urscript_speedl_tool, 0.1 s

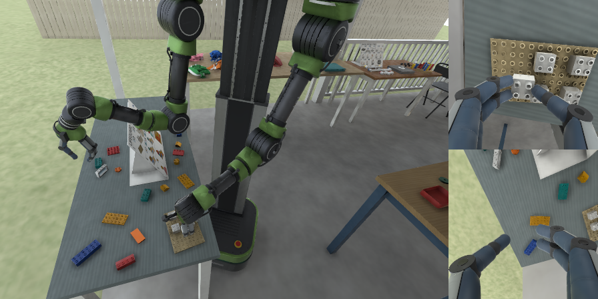R -486 579 595, 0 100 0, 100 0 3, 37, tips 0 -28 145, 12 27 146, -12 27 146. L -94 817 463, 0 100 0, -41 0 91, 25, tips 0 20 144, 12 -22 147, -12 -22 147. Base. Camera 879, 5 65 76, 100 -8 0

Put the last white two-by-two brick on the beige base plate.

speedl(in_tool([0.000, 0.000, 0.000, 0.00, 0.00, 0.00]), a=5) # right
rq_move(180) # right
set_thumb([0.000, 0.000, 0.000]) # right
set_index([0.000, 0.000, 0.000]) # right
set_middle([0.000, 0.000, 0.000]) # right
speedl(in_tool([0.003, 0.002, 0.045, 0.19, 0.04, -0.08]), a=5) # left
rq_move(235) # left
set_thumb([0.000, 0.000, 0.000]) # left
set_index([0.000, 0.000, 0.000]) # left
set_middle([0.000, 0.000, 0.000]) # left
set_base([0.000, 0.000, 0.00])
